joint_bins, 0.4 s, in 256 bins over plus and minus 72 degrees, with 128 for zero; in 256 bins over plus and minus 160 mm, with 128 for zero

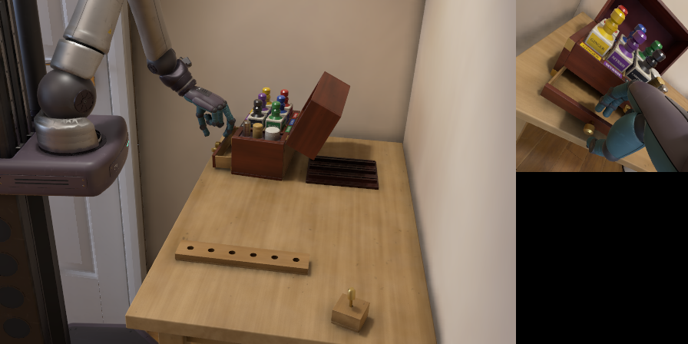R joints -54 32 13 120 -80 51 143, 348 308 61, 13 -1 -99, 97 -20 13, 40, tips 16 19 125, 24 74 126, 7 74 125, -10 41 65, -21 39 60. Torso joints 666. Base. Camera 443 -1122 667, 1 89 -45, 100 0 3

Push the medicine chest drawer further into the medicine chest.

122 135 132 126 135 130 133 105 128 128 128 128 128 128 128 128 128 128 128 128 128 128 128 128 128 128 128
